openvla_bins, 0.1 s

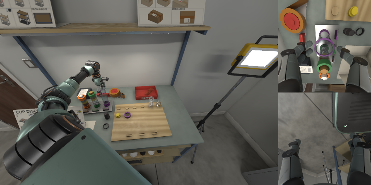R 241 924 563, 11 66 74, -79 -39 47, 126, tips 0 -75 146, 12 74 147, -12 74 147. L -321 -13 804, 0 73 68, 8 68 -73, 65, tips 0 42 146, 12 -40 147, -12 -41 147. Base. Head 35 43. Camera 1599, 0 -73 -69

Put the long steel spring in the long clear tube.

128 128 128 128 128 128 255 128 128 128 128 128 128 128 128 128 131 120 122 128 129 129 171 128 128 128 128 128 128 128 128 128 128 128 128 128 128
